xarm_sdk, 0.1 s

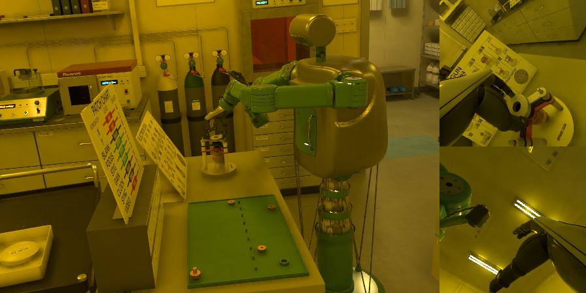R 377 -251 347, 93 0 36, -36 0 93, 96, tips 15 -12 123, 21 106 124, 4 106 125. L 467 -153 164, 1 3 -100, -88 47 0, 32, tips 16 -14 125, 16 -76 125, 7 -45 63. Base. Camera 825 1593 702, -20 -93 -31, -97 23 -8
right.set_servo_cartesian([376.7, -251.3, 347.3, 68.7, 0.0, 90.0])
right.set_gripper_position(850)
right.move_thumb(15.0, -12.1, 123.1)
right.move_index(21.2, 105.7, 124.2)
right.move_middle(4.0, 106.4, 125.3)
left.set_servo_cartesian([467.0, -152.8, 163.7, 179.7, 1.6, -118.1])
left.set_gripper_position(281)
left.move_thumb(15.7, -13.6, 124.6)
left.move_index(15.6, -75.8, 125.4)
left.move_middle(6.6, -44.9, 62.8)
base.move(0.0, 0.0, 0.0)

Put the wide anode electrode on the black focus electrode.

right.set_servo_cartesian([376.6, -251.2, 347.4, 68.7, 0.0, 90.0])
right.move_thumb(15.0, -12.0, 123.1)
right.move_index(21.2, 105.6, 124.3)
right.move_middle(4.0, 106.3, 125.3)
left.set_servo_cartesian([466.1, -153.2, 173.7, 179.7, 1.7, -118.1])
left.set_gripper_position(301)
left.move_thumb(15.8, -11.6, 124.6)
left.move_index(15.6, -77.8, 125.4)
left.move_middle(6.6, -44.4, 63.1)
